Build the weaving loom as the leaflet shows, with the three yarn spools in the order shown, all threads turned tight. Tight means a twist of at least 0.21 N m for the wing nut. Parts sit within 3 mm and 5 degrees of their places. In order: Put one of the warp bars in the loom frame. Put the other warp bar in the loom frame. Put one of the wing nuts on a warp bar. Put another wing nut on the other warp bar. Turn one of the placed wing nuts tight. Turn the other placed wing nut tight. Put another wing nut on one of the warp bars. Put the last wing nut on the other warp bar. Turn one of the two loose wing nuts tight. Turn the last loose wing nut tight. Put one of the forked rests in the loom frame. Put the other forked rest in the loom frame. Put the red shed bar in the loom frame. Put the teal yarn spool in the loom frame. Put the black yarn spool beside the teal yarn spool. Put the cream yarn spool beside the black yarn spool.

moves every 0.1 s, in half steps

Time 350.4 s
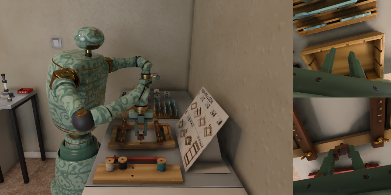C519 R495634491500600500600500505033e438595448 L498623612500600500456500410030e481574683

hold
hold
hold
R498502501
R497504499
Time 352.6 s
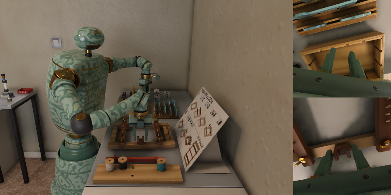C519 R494641491501600500600499505044e436599449 L498623612500600500456500410030e482574683

R496456493500512500500
R491434482500526500500e497454481
R481442467500550500500e482454473
R473462455500570500492e468458469
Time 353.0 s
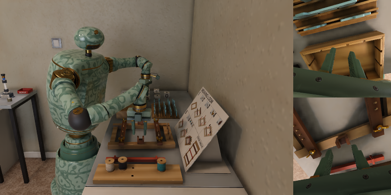C519 R492630487501600500599499484044e435591445 L498623612500600500456500410030e481574683

R472478449501576502500e460464469
R474486450501578502500e458472472
R474496450501578502500
R473500451500578500500
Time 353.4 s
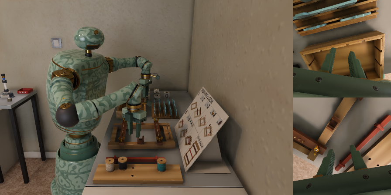C519 R487627476501600501574500433036e425585439 L498623612500600500456500410030e481573683

R472502449500578500500
R473506451500576500500
R475516452500574500500
R476528456500568500500
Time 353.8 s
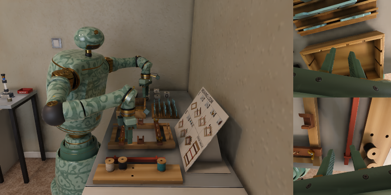C519 R481629466501600500527500404036e415581435 L498623612500600500456500410030e481574683

R482540469500550500500
R490542480500530500500
R495526492
hold
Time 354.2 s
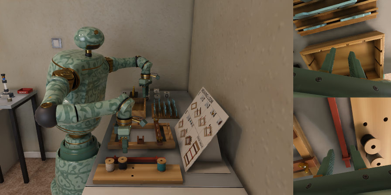C519 R479637461501600500501500400036e410583434 L498623612500600500456500410030e481574683

hold
hold
R502518499498500501500
R502536499
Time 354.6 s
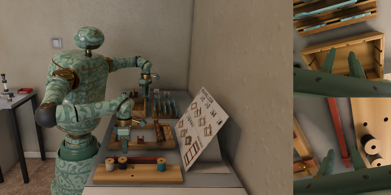C519 R479638460501600500501500400036e411583434 L498623612500600500456500410030e481573683

R502546499498500501500
R500546500
R500542500
R498532501
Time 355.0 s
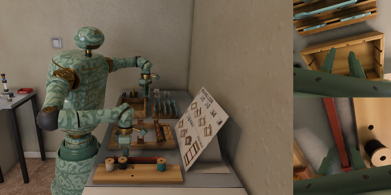C519 R479648460500600499501499400036e411587435 L498623612500600500456500410030e482574683

R498518501
R500506500
hold
hold
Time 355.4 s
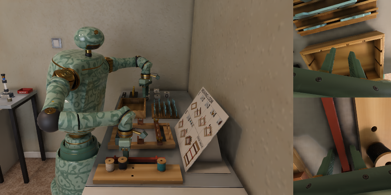C519 R479650460501600499501499400036e411588435 L498623612500600500456500410030e481573683

R498498501500500500464
hold
hold
hold
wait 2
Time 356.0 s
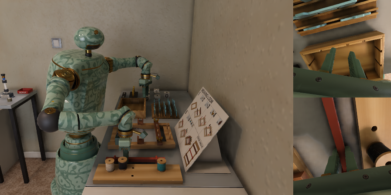C519 R479650460500600499501499400015e411588435 L498623612500600500456500410030e481574683

R500464500
R499426503500496500500
R505400518500482500500
R510398537500466500500
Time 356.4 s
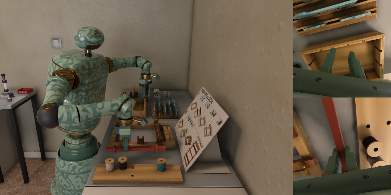C519 R480635463501600499510499401015e412584434 L498623612500600500456500410030e482573683

R517420556501446502500
R522452567501432502500
R524478573500428500500
R522490574500428500500
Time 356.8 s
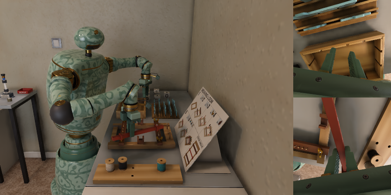C519 R484626477501600499555499417015e423582437 L498623612500600500456500410030e482574683

R521496572500428500500
R521500572500428500500
R524500573500428500500
R524500573502428499500e558526541
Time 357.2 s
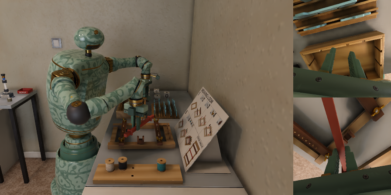C519 R489625493500600499590499457015e436584444 L498623612500600500456500410030e482573683

R522500570502430499500e553528544
R519502566500434500500e548524545
R514504555500448500500
R511506538502464499500
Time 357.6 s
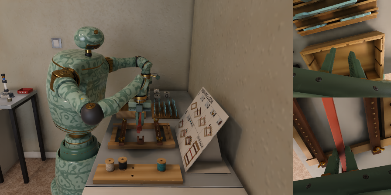C519 R493626505500600499600500500015e446589453 L498623612500600500456500410030e481573683

R506504520502480499500
hold
hold
hold
R497520499
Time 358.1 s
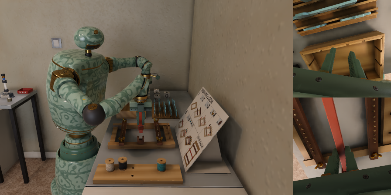C519 R494627507501600500600499505015e447591455 L498623612500600500456500410030e481573683

R497536499
R498528501
hold
hold
